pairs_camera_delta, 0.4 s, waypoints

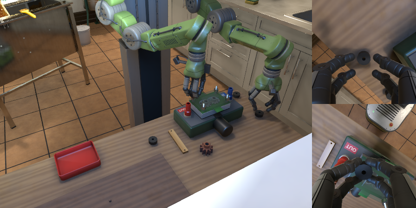R 148 -43 949, 3 79 61, 50 -54 68, 5, tips 19 -11 145, 18 11 145, -18 11 145, -18 -10 145. L 433 7 997, 4 79 61, -97 -11 19, 34, tips 18 25 147, 18 -25 146, -18 -25 147, -18 25 147. Base. Camera 1548, -3 -79 -61

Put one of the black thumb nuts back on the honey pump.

R: position x=+0 y=+1 z=+1 rotation rx=+1.4 ry=+38.9 rz=+29.9 grip=-5 thumb thumb_x=-1 thumb_y=+6 thumb_z=-3 index index_x=+0 index_y=-9 index_z=-3 middle middle_x=+0 middle_y=-9 middle_z=-4 ring ring_x=+0 ring_y=+9 ring_z=-4 | L: position x=+0 y=+0 z=+0 grip=-1 thumb thumb_x=+0 thumb_y=+0 thumb_z=+0 index index_x=+0 index_y=+0 index_z=+1 middle middle_x=+0 middle_y=+0 middle_z=+0 ring ring_x=+0 ring_y=+0 ring_z=+0 | base forward=+0 left=+0 turn_left=+0.0
